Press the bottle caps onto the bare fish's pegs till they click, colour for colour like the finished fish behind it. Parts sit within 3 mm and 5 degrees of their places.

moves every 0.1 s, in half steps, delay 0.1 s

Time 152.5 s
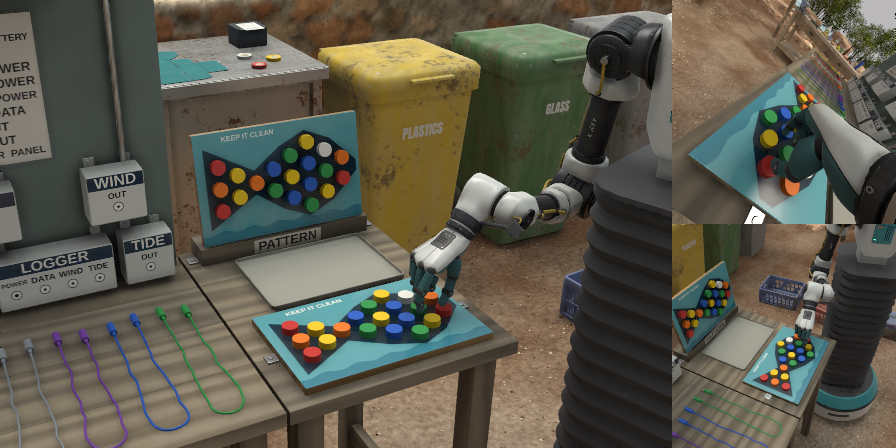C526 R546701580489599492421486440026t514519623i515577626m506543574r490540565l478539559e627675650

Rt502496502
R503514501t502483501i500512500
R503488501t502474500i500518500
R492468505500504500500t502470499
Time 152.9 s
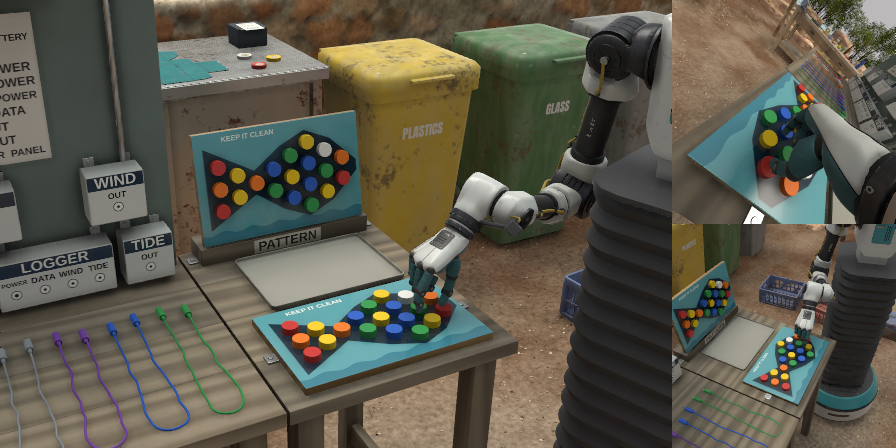C526 R545701580490599492421487440027t514519624i515579626m506543574r490540566l478539559e626675650

R474462519500508500500t501476497
R452464533501512497500t499499499
R432466549502514496500t499507501
R417460556502514496500t499509501
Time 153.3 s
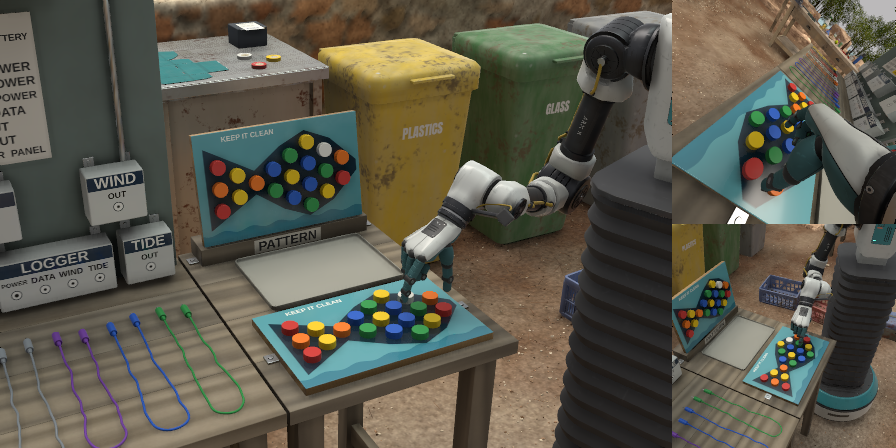C526 R540696583491599493418489444064t516490623i515594626m506543574r490540566l478539559e619672655

R412460559502514496500
R414460558502512496500
R414460558504512495500
R417458556504514495500
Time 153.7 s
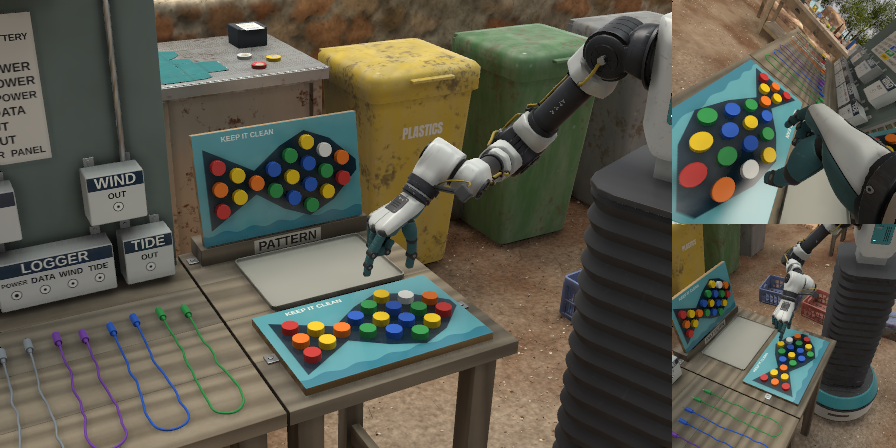C526 R523689595494600495413492451055t515499624i515594626m506543574r490540566l478539559e596656673

R422460553502514496500
R436468544502512496500
R453476530502510496500
R475486516503508498500
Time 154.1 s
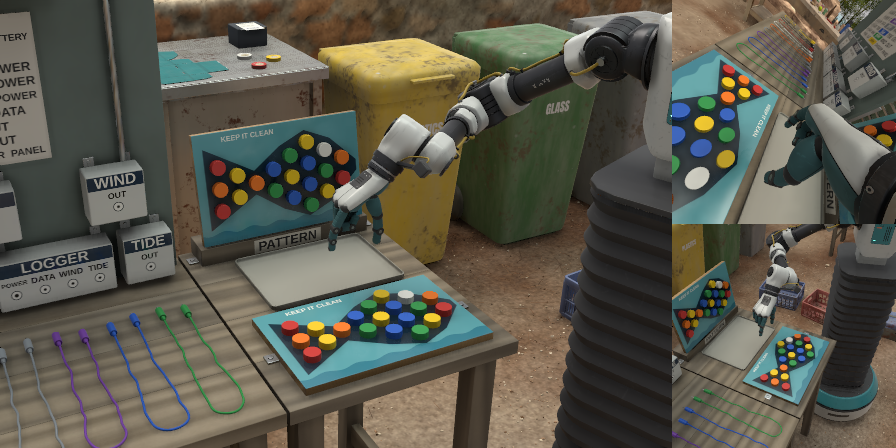C526 R508682606497600497409496459055t515499624i515594626m506543574r490540566l478539559e581635682

R492492505
hold
hold
hold
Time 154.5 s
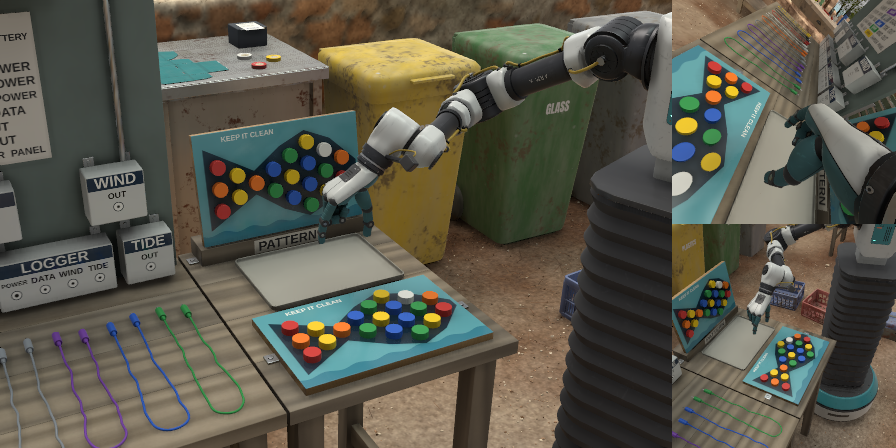C526 R505680609498600499407498462055t515499624i515594626m506543574r490540566l478539559e579633682

hold
R501498497
hold
hold
hold
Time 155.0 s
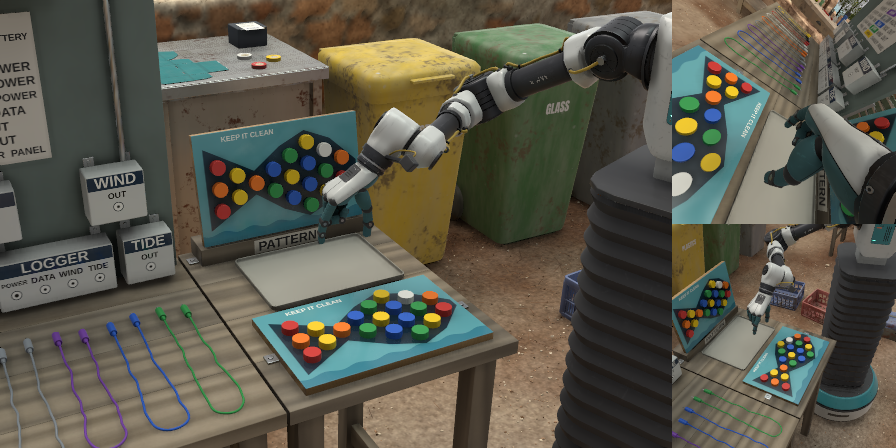C526 R504680609498600499407497462055t515499624i515594626m506543574r490540566l478539559e580634682

hold
hold
hold
hold
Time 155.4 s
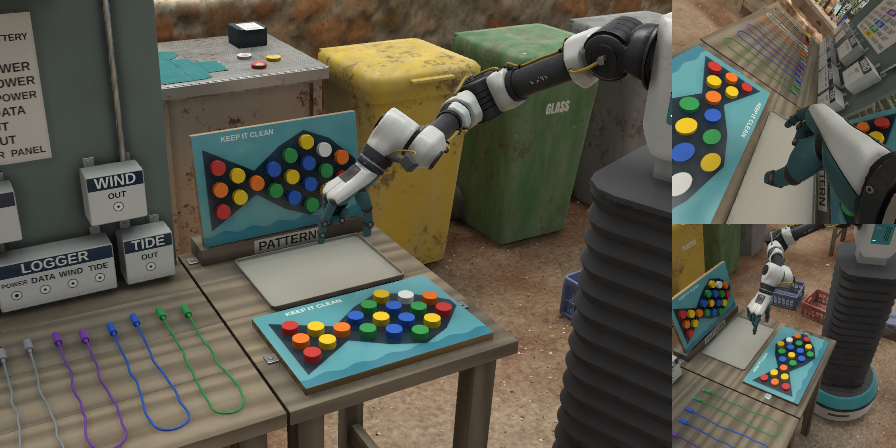C526 R504680609498600499407497462055t515499624i515594626m506543574r490540566l478539559e580634682

hold
hold
hold
hold
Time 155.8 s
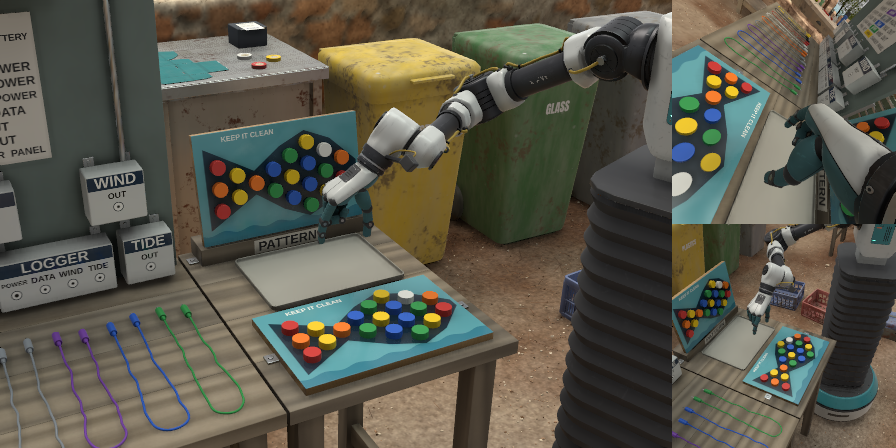C526 R504680609498600499407497462055t515499624i515594626m506543574r490540566l478539559e580634682

done
